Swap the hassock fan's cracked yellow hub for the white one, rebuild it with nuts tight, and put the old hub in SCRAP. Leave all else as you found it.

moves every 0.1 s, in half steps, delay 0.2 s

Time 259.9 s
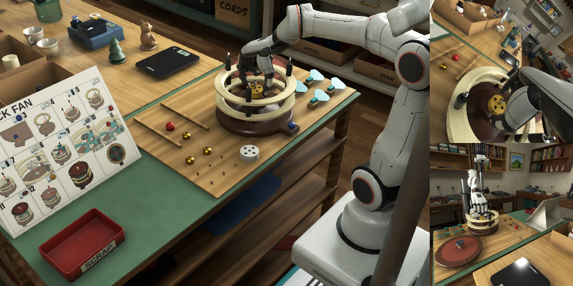C539 R527692560498600502433497575045t521521677i521612678m509562605r486557594l469556584e603610449

R501502498
hold
hold
Rt500506500i500497500
Rt500508500i500491500
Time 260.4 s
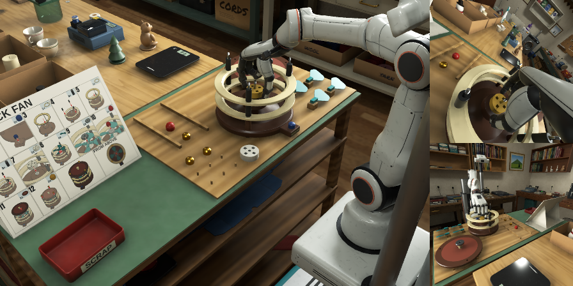C539 R527693560498600502434497575045t521521677i521612678m509562605r486557594l469556584e603610449

Ri500489500
Rt500505500i500494500
Rt500504500i500499500
Ri500496499m500500499
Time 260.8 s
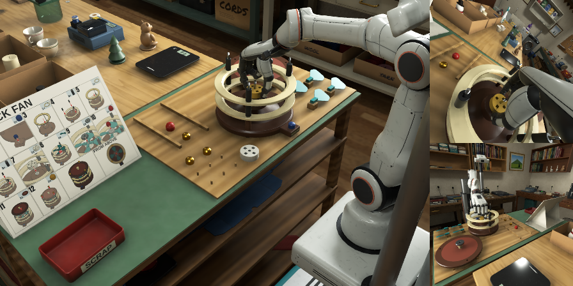C539 R527693560498600502434497575033t521529677i521604678m509562605r486557594l469556584e603610449

Rt501506499i501492499m500500496r500501496l501500497
Rt501507498i501489498m500499495r500500496l501501496
Rt501507498m500500495r500500496
Rt500509498i501489498m500500495r500500496l501501496
